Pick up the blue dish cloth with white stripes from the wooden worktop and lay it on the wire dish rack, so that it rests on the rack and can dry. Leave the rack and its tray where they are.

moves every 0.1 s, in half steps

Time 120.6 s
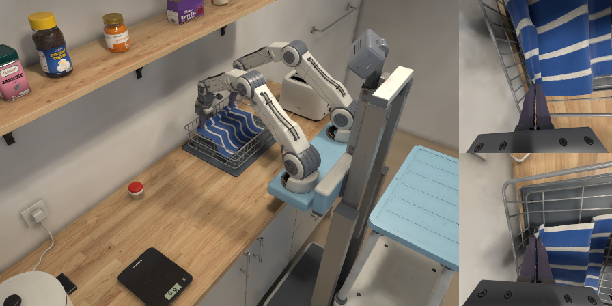C540 R502770657479597516565526428002e569676608 L466770611483597520565526429002e521679547

hold
L500500500
hold
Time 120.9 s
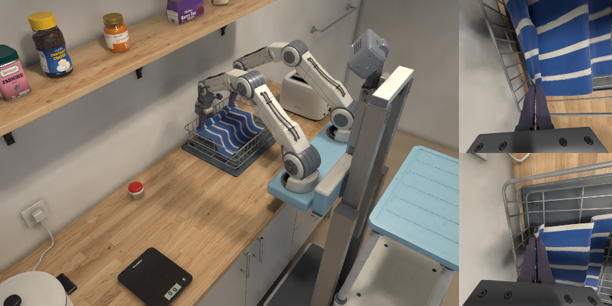C540 R502770657479597516565526428002e569676608 L466770611483597520565526429002e521679547

R500500500500500500518 L500500500500500500518
R500498500 L500498500
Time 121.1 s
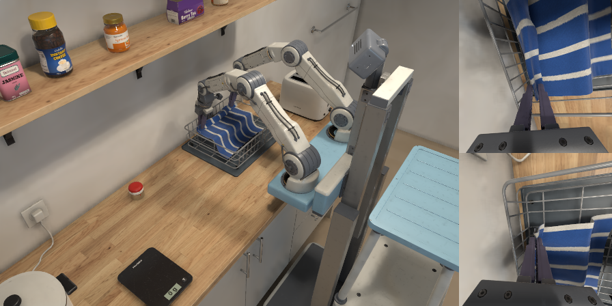C540 R502770657479597516565526428002e569676608 L466770611483597520565526429011e521679547

R500496500500500500538 L500496500500500500529
R500492500 L500492500
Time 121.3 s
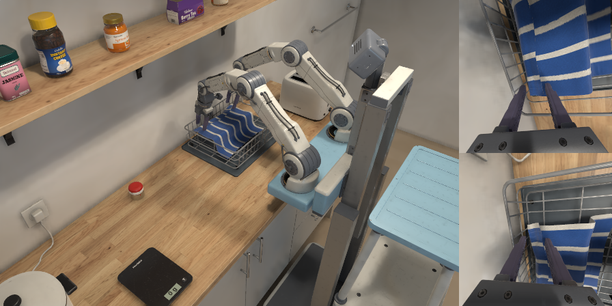C540 R502770657479597516565525428040e569676608 L466770611483597520565526429040e521679547

R500488500500500500504 L500488500500500500504
R502478499 L502476499
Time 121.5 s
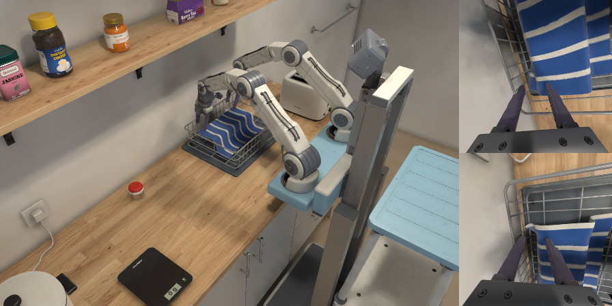C540 R502769657479597516565526428044e569676607 L466769611483597520565526429044e521678547

R504462499500500500509 L503462497500500500509
R512442492 L510442493
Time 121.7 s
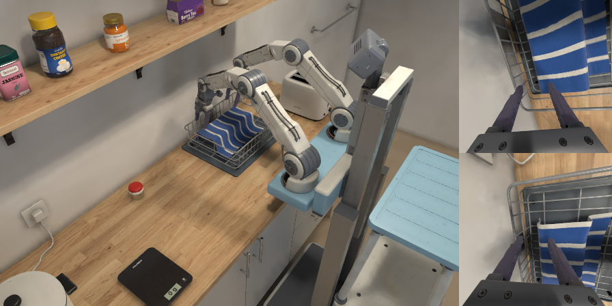C540 R503766657479597516565526428053e570675607 L467767611483597520565526429053e521677546

R520424485500500500509 L520424485500500500509
R535412472 L534410475
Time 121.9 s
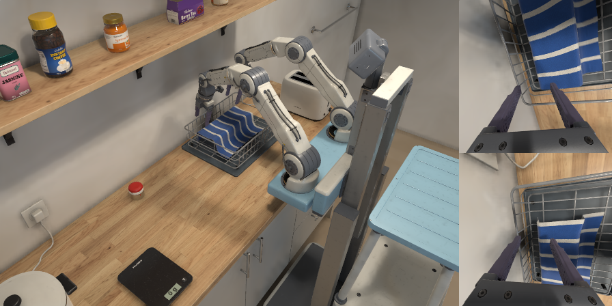C540 R505758655479597516565526428062e572671605 L469758609483597520565526429062e523673544

R547404462500500500508 L547406462500500500508
R558406452 L558408452
